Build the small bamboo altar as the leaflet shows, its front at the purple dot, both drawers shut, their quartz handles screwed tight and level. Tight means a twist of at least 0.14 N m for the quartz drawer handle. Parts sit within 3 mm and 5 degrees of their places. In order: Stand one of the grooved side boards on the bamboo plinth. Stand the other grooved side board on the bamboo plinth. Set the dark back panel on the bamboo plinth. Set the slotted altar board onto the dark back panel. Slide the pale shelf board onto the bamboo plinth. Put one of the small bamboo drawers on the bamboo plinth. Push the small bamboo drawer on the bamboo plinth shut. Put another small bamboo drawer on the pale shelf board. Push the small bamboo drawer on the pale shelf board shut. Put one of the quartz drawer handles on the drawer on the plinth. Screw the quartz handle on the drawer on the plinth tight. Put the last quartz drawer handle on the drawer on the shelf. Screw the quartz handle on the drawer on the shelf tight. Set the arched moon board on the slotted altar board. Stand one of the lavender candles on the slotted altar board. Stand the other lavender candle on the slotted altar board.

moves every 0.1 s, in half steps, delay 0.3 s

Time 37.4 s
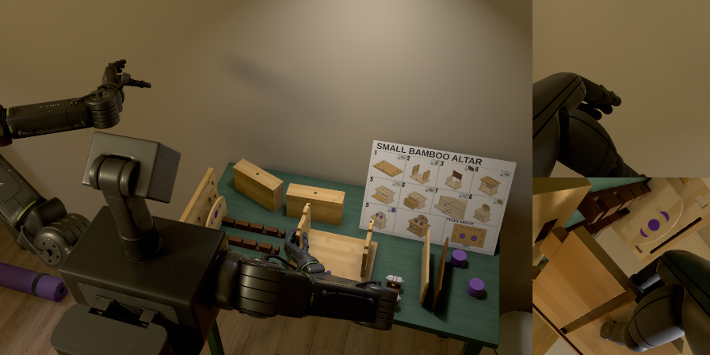C545 R510810495527498596405516527008t513527605i518548606m504547605r489544602l477543592e545753399 L406683531552543574570528435081t513510603i518411604m503411605r489410602l476412586e331672456

R499512498
R499512498l499501500
R499512498
R499508498
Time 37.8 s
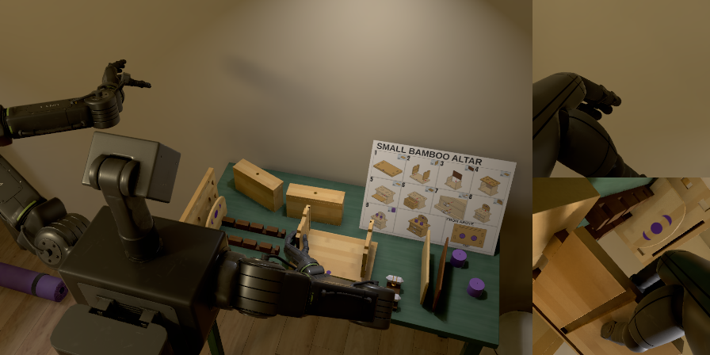C545 R509812496527498596405516527008t512527605i518548606m504547605r489544602l478543591e544754400 L406683531552543574570528435081t513510603i518411604m503411605r489410602l476412586e331672456

hold
hold
R499500498499500498500t499511497i499492497m500499500r500498499
R499502498t499504499i500497499m500499500r500499500
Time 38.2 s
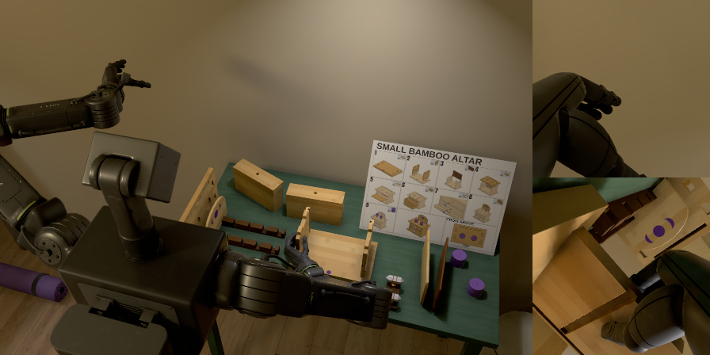C545 R509814496527498596405516527008t512527605i518548606m504547605r489544602l477544591e543755401 L406683531552543574570528435081t513510603i518411604m503411605r489410602l476412586e331672456

R501502497499500496500t500499500i500501500m500501500r500501500
R501500497t500499500l500502500
Rt500499500i500502500m500502500r500502500l500503500
R498498494t500498500i500502500m500503500r500503500l500503500
R496498487501500502500t501496500i500506500m500506500r500507500l500506500
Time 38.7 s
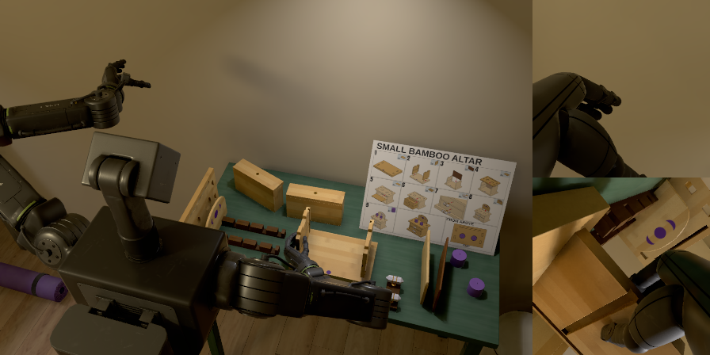C545 R509814495527498596405518527011t512525605i518550606m504548605r489545602l477544591e543755401 L406683531552543574570528435081t513510603i518411604m503411605r489410602l476412586e331672456

R491498473501500504500t501494499i500508499m500508500r501509499l500512500
R485500448t501497499i500506499r500509500
R479500429r500507500l500508500e514494464
R480500431
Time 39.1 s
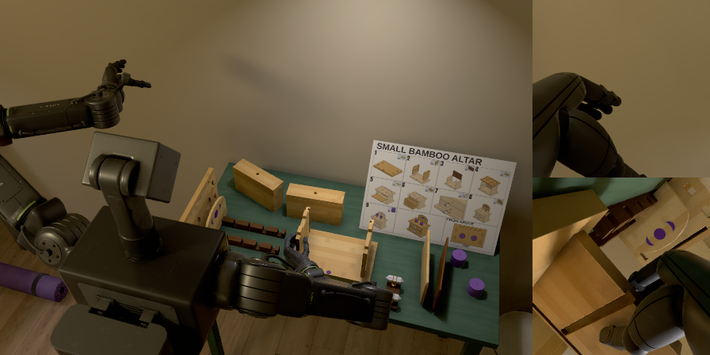C545 R509814494527499596405517527020t512522605i518555606m504554605r489552602l477552591e543755400 L406683531552543574570528435081t513510603i518411604m503411605r489410602l476412586e331672456

R485500446
R492500469
Ri500499500
R499498496
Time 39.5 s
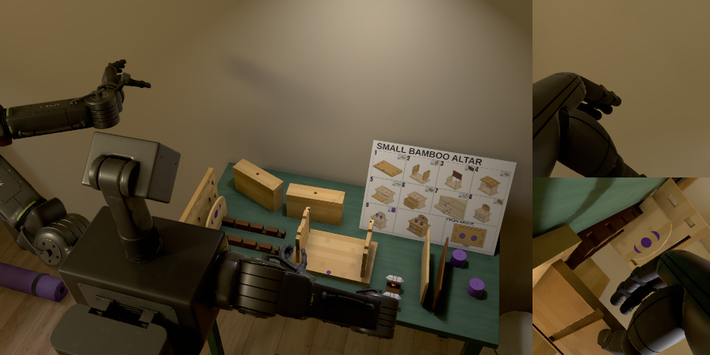C545 R505814482527499596405516527024t513521604i518558605m504557606r489558602l477560591e545754393 L406683531552543574570528435081t513510603i518411604m503411605r489410602l476412586e331672456

hold
hold
hold
hold
E492500
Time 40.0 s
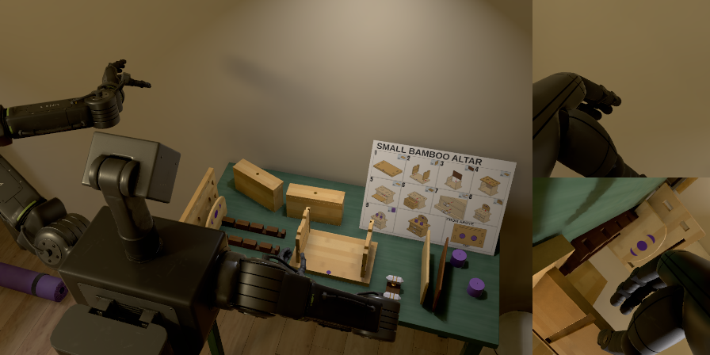C545 R505814481527499596405516527024t513521604i518557605m504557606r489558602l477560591e546754392 L406683531552543574570528435081t513510603i518411604m503411605r489410602l476412586e331672456

E468499
E436499
E406498
E390498
E392497
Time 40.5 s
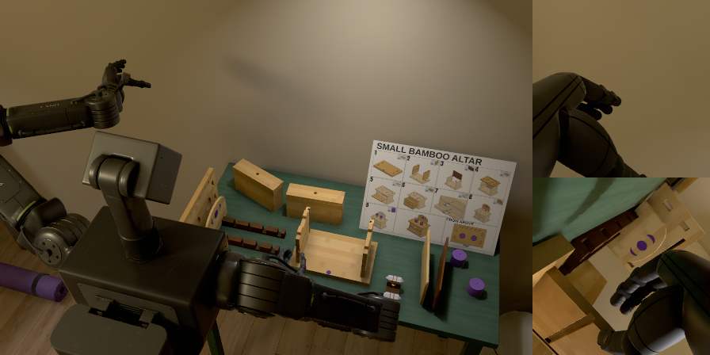C545 R505814481527498596405516527024t513521604i518557605m504557606r489558602l477560591e546754393 L406683531552543574570528435081t513510603i518411604m503411605r489410602l476412586e331672456

E413498
E447499
hold
hold
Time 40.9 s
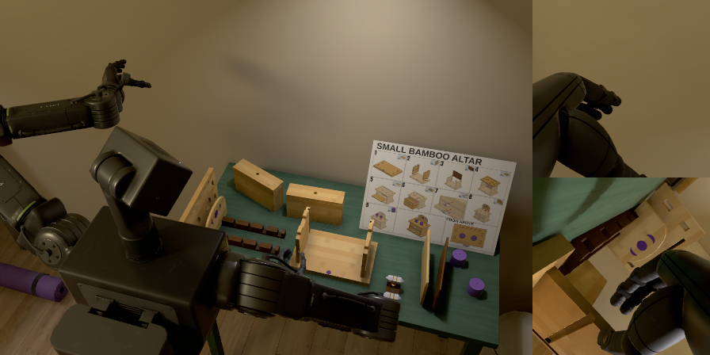C545 R505814481527498596405516527024t513521604i518557605m504557606r489558602l477560591e546754393 L407683531552543574570528435081t513510603i518411604m503411605r489410602l476412586e331672456

hold
hold
hold
hold
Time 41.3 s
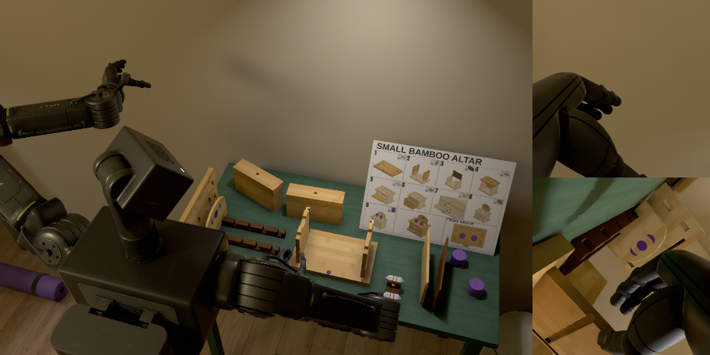C545 R505814481527498596405516527024t513521604i518557605m504557606r489558602l477560591e546754393 L406683531552543574570528435081t513510603i518411604m503411605r489410602l476412586e331672456

R502496494504504505500
R507492490506508512500
R513486485512516525500
R519480479517524536500r500499500
R526476477521530544500t500501500
R531474473523532548500t500502500i500499500m499499500r500498500l500499500
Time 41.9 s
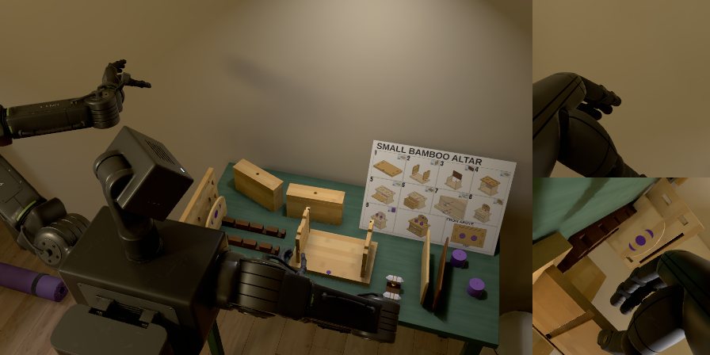C545 R507813479534497594406506534024t513521604i518557605m504557606r489559602l477560591e545755391 L406683531552543574570528435081t513510603i518411604m503411605r489410602l476412586e331672456

R537472472527534553500t500503499i500498499m500498499r500499500
R541470472526534557500t500501500i500499500m500498500r500499500l500498500
R545470473528536558500t500502500i500498500m500499500e474528460
R550470474528534561500t500506499i500497499m500498499e469532447
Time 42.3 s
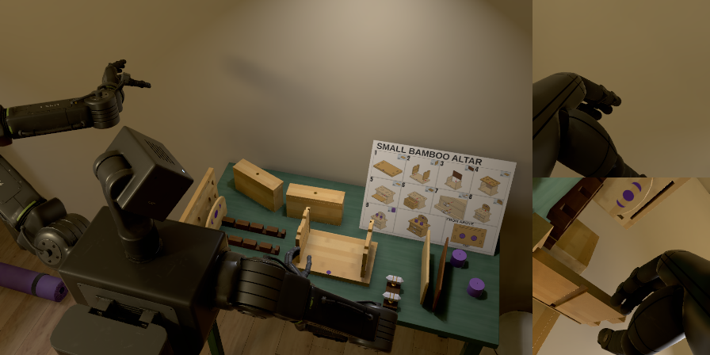C545 R513808475552498585418473550020t513523604i518556605m504556605r489557602l477559591e543758387 L406683531552543574570528435081t513510603i518411604m503411605r489410602l476412586e331672456

R554470474528534561500t500500501i500499500m499500500e464532439
R559470475527532563500i500501500m500501500e463528441
R563472476527532563500t500497501i500502501m500501501e462526439
R565472477527530563500e461524441
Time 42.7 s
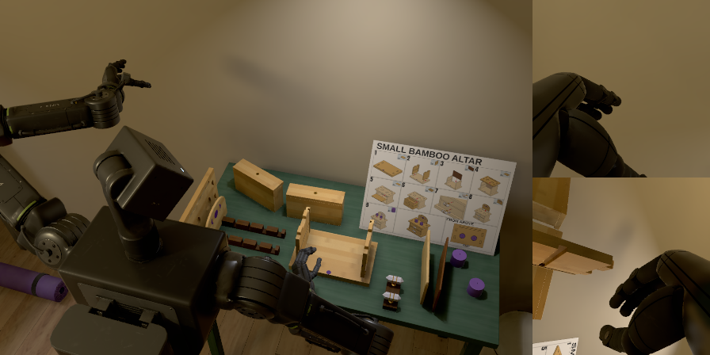C545 R521804471566506575441442556015t513526604i518554605m503555605r489556602l477558591e539762379 L406683531552543574570528435081t513510603i518411604m503411605r489410602l476412586e331672456

R571472478526530561500e458522442
R575474479524528563500e457518446
R580476480523528565500e471508458
R581476481523528565500
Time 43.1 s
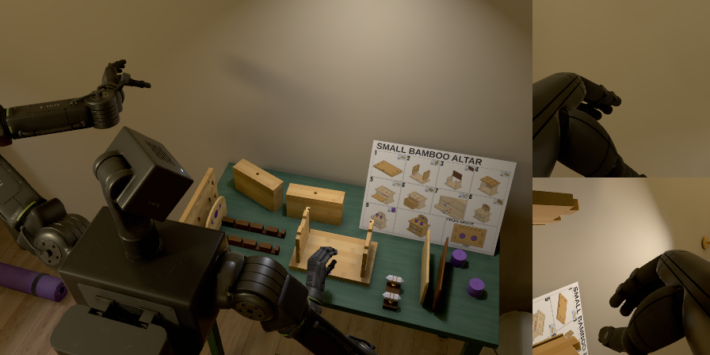C545 R533799467573523564479418553020t513523605i518556605m503556606r489556602l477558591e532766369 L406683531552543574570528435081t513510603i518411604m503411605r489410602l476412586e331672456

R585476483522528566500
R589478484522526566500
R595480486519526567500
R598482488519524567500
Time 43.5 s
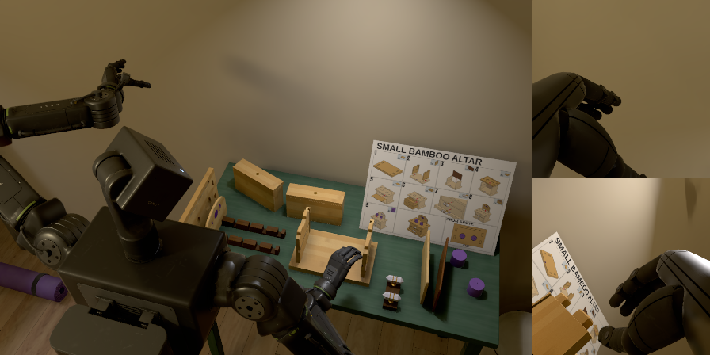C545 R548796464570544557522411541020t513523605i518556605m503556606r489556602l477558591e529766362 L406683531552543574570528435081t513510603i518411604m503411605r489410602l476412586e331672456

R603484488517524567500e532472496
R606486491515526569500e539466500
R612490492513526570500e543462508
R618492494511526568500e546460515
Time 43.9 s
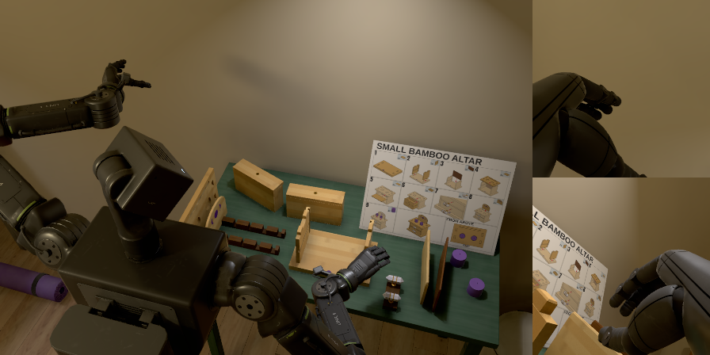C545 R567794461553566553566428523020t513523605i518556605m503556606r489556602l477558591e533762360 L406683531552543574570528435081t513510603i518411604m503411605r489410602l476412586e331672456

R624500496509528567500e548460526
R628504498508530566500e546462542
R625514502505532559500e539472556
R616520505505532549500e528486568
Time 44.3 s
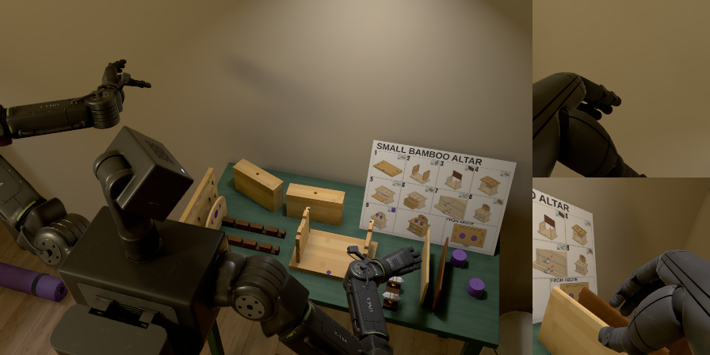C545 R585794461533579551590457508020t513523605i518556605m503556606r489556602l477558591e541755362 L407683531552543574570528435081t513510603i518411604m503411605r489410602l476412586e331672456

R591526505502530533500
R560526505497524518500
R530518502497516508500
R510508500
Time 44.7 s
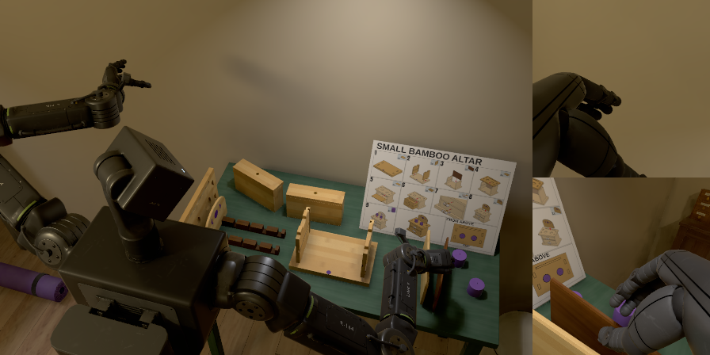C545 R607799462516586549599489487020t513523605i518556605m503556606r489556602l477558591e547752373 L407683531552543574570528435081t513510603i518411604m503411605r489410602l476412586e331672456

R501502498
hold
hold
hold
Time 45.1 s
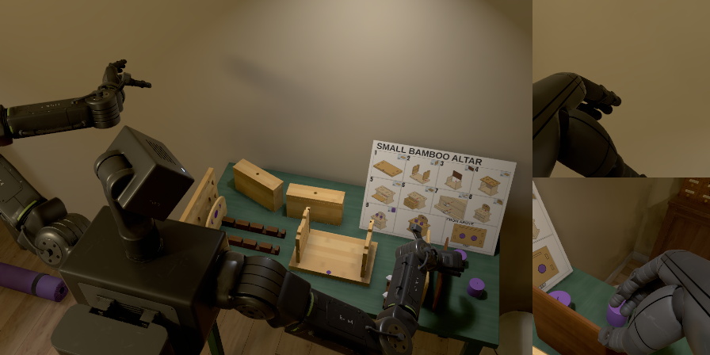C545 R609801462517587547598491482020t513523605i518556605m503556606r489556602l477558591e546754377 L407683531552543574570528435081t513510603i518411604m503411605r489410602l476412586e331672456

hold
hold
R496498499
hold
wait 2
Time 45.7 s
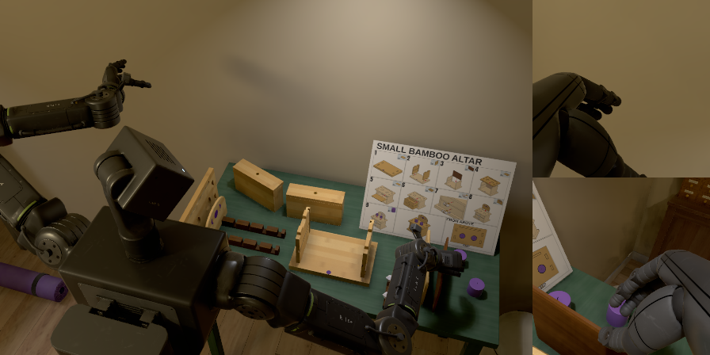C545 R609801462517587547598491482020t513523605i518556605m503556606r489556602l477558591e546754378 L407683531552543574570528435081t513510603i518411604m503411605r489410602l476412586e331672456

R502502501
R502506504498500499500
R503514507
R503520509
R504536512
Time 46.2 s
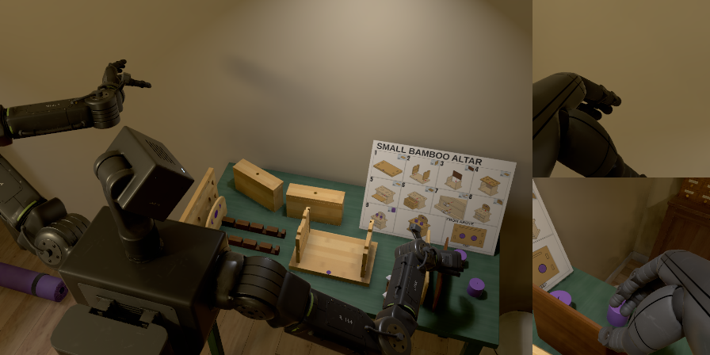C545 R609802462517587547598490482020t513523605i518556605m503556606r489556602l477558591e546754378 L407683531552543574570528435081t513510603i518411604m503411605r489410602l476412586e331672456

R504548512
R502546511
R500534507t500504500i500497500m500496500r500497500l500497500
R499518504t500506500i500494500m500494500r500495500l500495500
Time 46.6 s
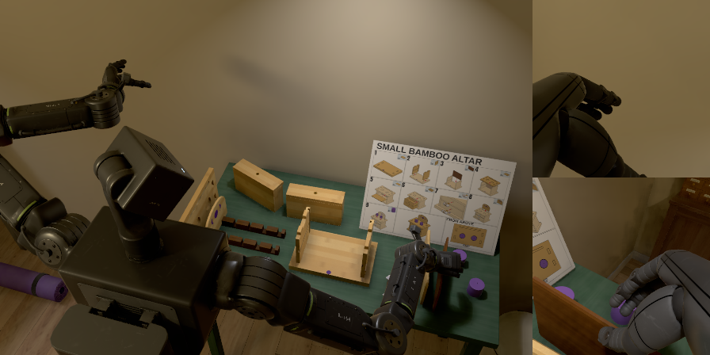C545 R610808465517587546598490482020t513523605i518556605m503556606r489556602l477558591e544757383 L407683531552543574570528435081t513510603i518411604m503411605r489410602l476412586e331672456

R500508500m500494500r500495500
Rt500505500i500494500m500494500r500495500l500496500
R498502499t500505500i500494500m500494500r500495500l500496500
Rt500505500i500494500m500494500r500495500l500496500
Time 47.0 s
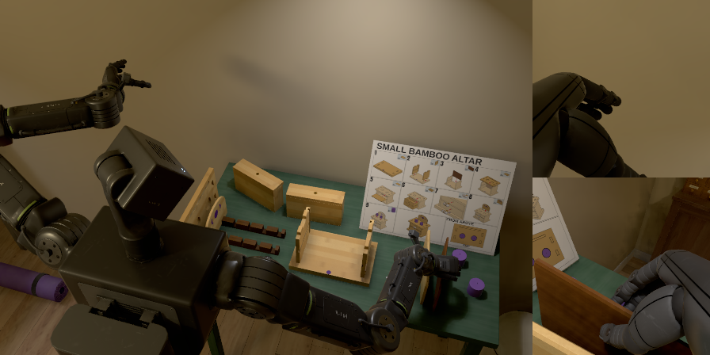C545 R611813466517587546598490482009t513528605i518550606m503550606r489552602l477553591e542759386 L407683531552543574570528435081t513510603i518411604m503411605r489410602l476412586e331672456

Rt500502499i500497499m500499499r500493500l500494500
Rt500506498i499496498m500499499r500493500l500493500
Rt501511495i499495497m500499498
Rt501513495i499493497m500498498
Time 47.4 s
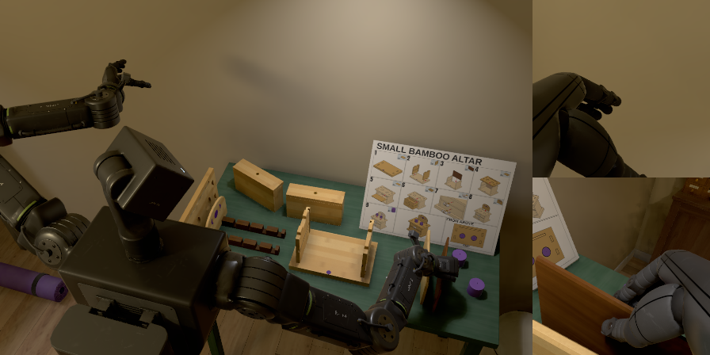C545 R611813466517587546598490482003t513530605i518547606m503545605r489545602l477547592e542759387 L407683531552543574570528435081t513510603i518411604m503411605r489410602l476412586e331672456

R499496497t501511496r501497499
R499488497i500492497m500497499l500499500
R498474499t500511496
R498448499
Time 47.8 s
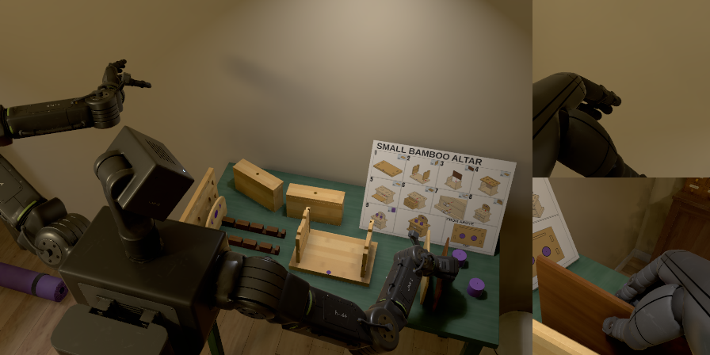C545 R611813466517587546598490482002t513532604i517547605m503545604r489542603l477543591e542759387 L407683531552543574570528435081t513510603i518411604m503411605r489410602l476412586e331672456

R498424499e523472477
R499406497e530464474
R497398498e531462476
R497394498e529462479
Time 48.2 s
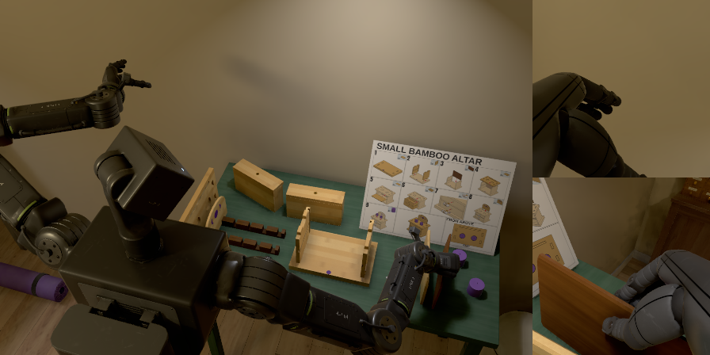C545 R611804466517587546598490482001t513532604i518547605m503545605r490541603l477542591e544756384 L407683531552543574570528435081t513510603i518411604m503411605r489410602l476412586e331672456

R494394501500496500500e527460482
R485406511502484497500e524462483
R469418524502470494500
R443432541503454492500
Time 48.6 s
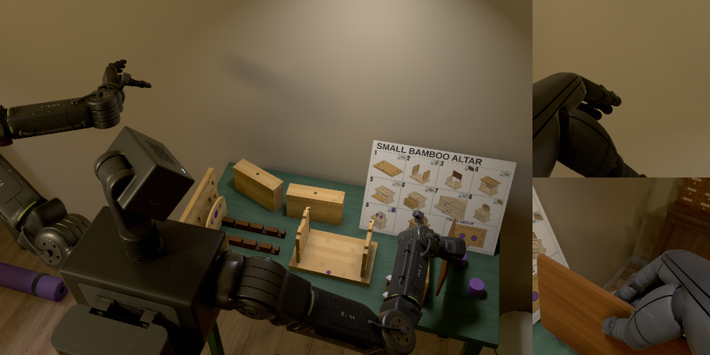C545 R610786466517587547598490483001t513532604i518547605m503545605r490541603l477542591e550750380 L407682531552543574570528435081t513510603i518411604m503411605r489410602l476412586e331672456

R419440554503442495500
R402448561505432496500
R390456565504428498500e517466493
R381462566503428499500e515470503
